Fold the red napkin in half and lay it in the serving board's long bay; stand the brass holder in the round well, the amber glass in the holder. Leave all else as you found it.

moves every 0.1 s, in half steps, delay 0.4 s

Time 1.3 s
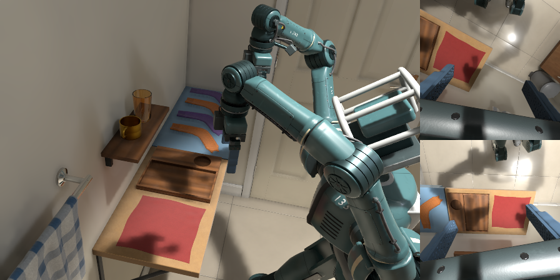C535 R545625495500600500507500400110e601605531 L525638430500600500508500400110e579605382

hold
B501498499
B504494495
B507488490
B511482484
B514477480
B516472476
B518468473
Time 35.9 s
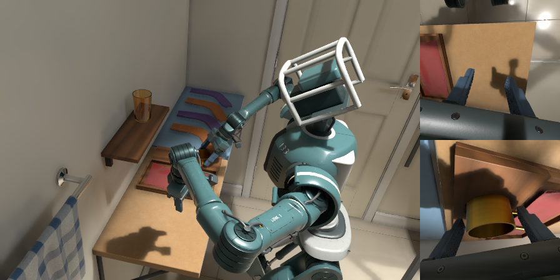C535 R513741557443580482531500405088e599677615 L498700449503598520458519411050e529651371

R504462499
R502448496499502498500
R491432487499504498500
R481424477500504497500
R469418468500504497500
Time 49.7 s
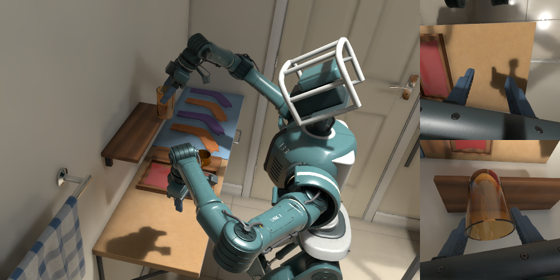C535 R475652525448585494512500401065e544641580 L498700449503598520458520411050e529651371

R549586551500490497500
R549586551500490500500
R549586551500490500500
R548586549502490499500
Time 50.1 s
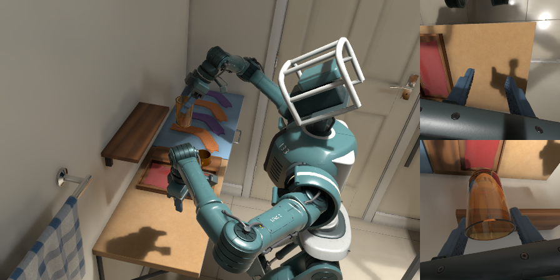C535 R489664531448585491516500401065e554652596 L498700449503598520458520411050e529651371

R547586547502490499500
R540582545499492498500
R530574538499494498500
R517568527
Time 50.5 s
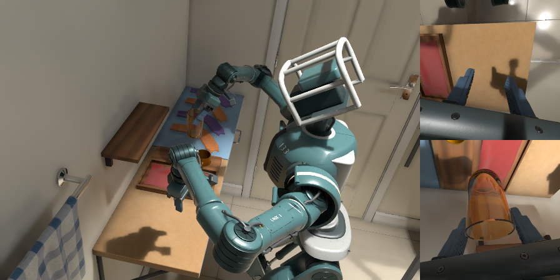C535 R501685544449585487525500403065e570664608 L498700449503598520458520411050e529651371

R507560520
R503546515
R501526509
R501512504
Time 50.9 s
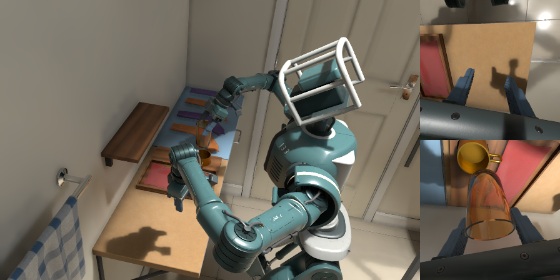C535 R510703553450585483531499405065e588671614 L498700449503598520458519411050e529651371

hold
hold
hold
hold
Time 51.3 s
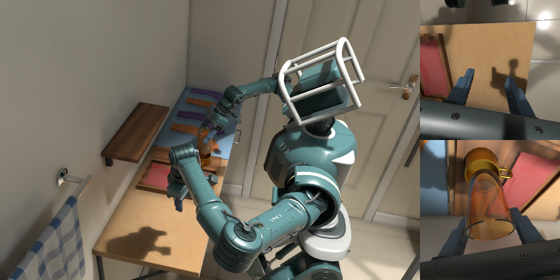C535 R511713556450585483531500405065e594673615 L498700449503598520458519411050e529651371

hold
R499498498
hold
hold
R500498500
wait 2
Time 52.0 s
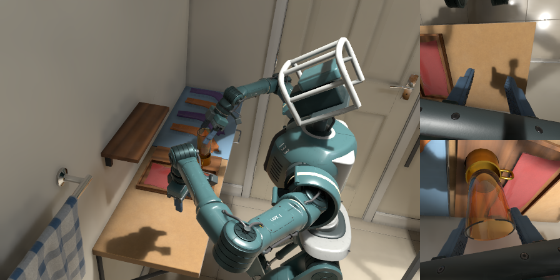C535 R511714557450585484531500405065e594673615 L498700449503598520458519411050e529651371

R502502499
R502506499
R502510499
R500510500
R501510502
R501510502
